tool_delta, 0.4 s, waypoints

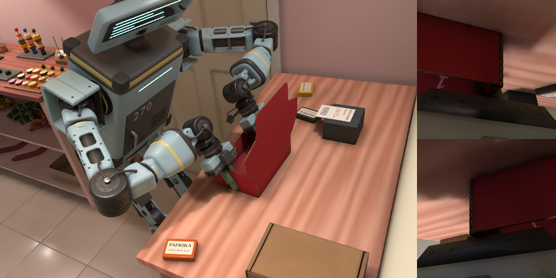R -37 787 820, 43 85 -30, 57 -1 82, 10. L 93 781 1003, 45 84 -31, 57 0 82, 9. Base. Camera 1672, -9 59 80, 99 15 0

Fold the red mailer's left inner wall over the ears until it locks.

R502502507501498500499 L511500519501500502498 B500500500
